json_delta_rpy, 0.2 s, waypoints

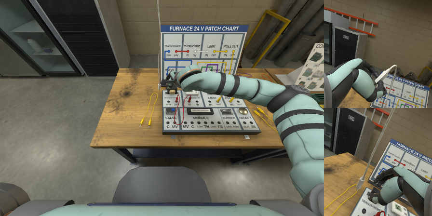R 531 -28 195, 17 35 -92, 99 -6 16, 27, tips 13 20 104, 20 60 105, 6 60 105. L 506 58 589, 44 -77 -47, -87 -50 0, 3, tips 15 -27 91, 15 -47 92, 5 -38 52. Base. Head 0 49. Camera 120 1 571, 58 0 -81, 0 -100 0

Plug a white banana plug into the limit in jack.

{"right": {"position": {"x": 3.2, "y": 26.5, "z": -0.5}, "rotation": {"roll": 0.2, "pitch": -0.3, "yaw": 0.0}, "grip": 0.35, "thumb": {"thumb_x": -0.1, "thumb_y": -1.5, "thumb_z": 0.9}, "index": {"index_x": 0.0, "index_y": -0.2, "index_z": -0.1}, "middle": {"middle_x": 0.0, "middle_y": -0.4, "middle_z": -0.2}}, "left": {"position": {"x": -0.6, "y": 0.0, "z": 0.2}, "rotation": {"roll": 0.1, "pitch": 0.0, "yaw": 0.0}, "grip": 0.00, "thumb": {"thumb_x": 0.7, "thumb_y": -7.4, "thumb_z": -3.8}, "index": {"index_x": 0.9, "index_y": 6.7, "index_z": -3.5}, "middle": {"middle_x": 0.0, "middle_y": 0.5, "middle_z": 0.7}}, "head": {"pan": 0.1, "tilt": -0.1}}
